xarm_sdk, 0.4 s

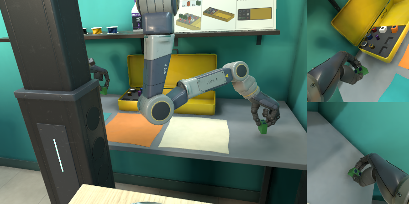R 255 -545 61, 1 -4 -100, 17 -98 4, 14, tips 15 32 124, 23 61 125, 6 61 125, -10 42 56, -22 41 51. L 439 199 108, 3 -2 -100, -89 45 -4, 14, tips 15 -31 125, 24 -59 126, 6 -61 125, -10 -43 56, -22 -41 51. Base. Camera -551 -370 480, 88 27 -39, 26 -96 -6
right.set_servo_cartesian([255.5, -545.2, 61.1, 177.8, -0.2, 10.0])
right.set_gripper_position(124)
right.move_thumb(15.4, 32.4, 123.8)
right.move_index(23.1, 61.5, 124.9)
right.move_middle(5.9, 61.3, 125.1)
right.move_ring(-10.4, 41.8, 56.5)
right.move_little(-21.7, 40.9, 51.2)
left.set_servo_cartesian([439.2, 199.0, 107.9, -177.7, -0.2, -117.0])
left.set_gripper_position(122)
left.move_thumb(14.7, -31.1, 124.6)
left.move_index(24.0, -59.1, 125.9)
left.move_middle(6.4, -60.7, 124.9)
left.move_ring(-10.2, -42.8, 55.6)
left.move_little(-21.9, -41.5, 50.8)
base.move(0.0, 0.0, 0.0)

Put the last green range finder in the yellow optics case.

right.set_servo_cartesian([263.9, -512.7, 95.5, 177.8, -0.1, 19.2])
right.set_gripper_position(2)
right.move_thumb(16.5, 47.4, 118.8)
right.move_index(22.0, 53.6, 122.2)
right.move_middle(6.1, 53.8, 122.1)
right.move_ring(-10.3, 43.7, 55.6)
right.move_little(-21.2, 41.0, 51.0)
left.set_servo_cartesian([438.2, 180.0, 107.8, -177.3, -0.2, -111.3])
left.set_gripper_position(0)
left.move_thumb(17.3, -50.0, 118.6)
left.move_index(21.9, -48.5, 122.2)
left.move_middle(5.6, -53.7, 121.6)
left.move_ring(-10.4, -43.1, 55.2)
left.move_little(-21.5, -41.5, 50.9)
base.move(0.1, 0.1, 0.0)
